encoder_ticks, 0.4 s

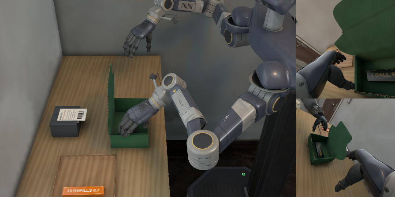R joints 73 90 -73 101 106 -59 -20, 501 -232 1019, 18 13 -97, 68 70 22, 96, tips 15 -12 123, 21 106 124, 4 106 125, -13 107 122, -28 104 102. L joints 36 80 -89 110 34 -93 96, 522 132 903, 19 -4 -98, -90 -41 -16, 85, tips 15 3 125, 21 -96 126, 4 -97 126, -13 -97 121, -28 -97 106. Torso joints 497. Base. Camera 478 1131 1830, -1 -79 -62, -100 1 0
2876,3073,1218,3195,3259,1382,1822,96,15,-12,123,21,106,124,4,106,125,-13,107,122,-28,104,102,2461,2954,1030,3300,2434,989,3144,85,15,3,125,21,-96,126,4,-97,126,-13,-97,121,-28,-97,106,497,0,0,2048

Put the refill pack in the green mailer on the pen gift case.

2876,3074,1219,3194,3260,1381,1823,96,15,-12,123,21,106,124,4,106,125,-13,107,122,-28,104,102,2574,2918,1040,3291,2394,997,3219,85,15,3,124,21,-97,126,4,-97,126,-13,-97,122,-28,-97,106,497,0,0,2048
